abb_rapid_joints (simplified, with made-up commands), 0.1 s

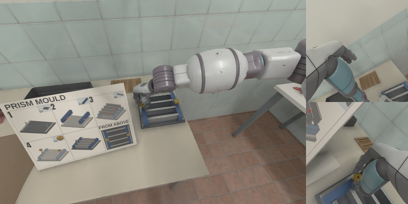R joints 112 47 -104 124 48 -55 60, 623 -43 76, -2 1 -100, 85 52 -1, 18, tips 19 37 153, 31 76 154, 5 74 154. L joints 130 16 -59 96 69 -115 69, 665 -73 588, 0 0 -100, -100 0 0, 119, tips 22 14 152, 30 -130 154, 6 -130 154. Torso joints 460. Base. Head -11 49. Camera 203 -16 575, 65 -13 -75, -20 -98 0
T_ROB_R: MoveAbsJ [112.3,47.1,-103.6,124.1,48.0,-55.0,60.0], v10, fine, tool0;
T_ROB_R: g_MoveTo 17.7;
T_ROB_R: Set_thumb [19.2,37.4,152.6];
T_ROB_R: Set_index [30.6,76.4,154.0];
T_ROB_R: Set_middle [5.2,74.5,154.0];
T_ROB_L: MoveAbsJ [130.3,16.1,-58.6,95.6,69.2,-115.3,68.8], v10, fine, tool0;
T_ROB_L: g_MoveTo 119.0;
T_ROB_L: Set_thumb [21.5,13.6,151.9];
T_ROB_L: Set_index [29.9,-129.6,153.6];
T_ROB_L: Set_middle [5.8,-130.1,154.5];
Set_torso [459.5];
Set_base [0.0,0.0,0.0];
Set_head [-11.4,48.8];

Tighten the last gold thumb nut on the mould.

T_ROB_R: MoveAbsJ [110.6,44.6,-102.3,125.7,42.3,-66.1,75.2], v100, fine, tool0;
T_ROB_R: g_MoveTo 3.0;
T_ROB_R: Set_thumb [26.1,63.7,143.7];
T_ROB_R: Set_index [29.4,62.2,149.0];
T_ROB_R: Set_middle [6.5,67.2,150.8];
T_ROB_L: MoveAbsJ [130.1,16.3,-58.6,95.9,69.2,-115.2,68.9], v20, fine, tool0;
Set_torso [460.4];
Set_head [-11.4,48.9];
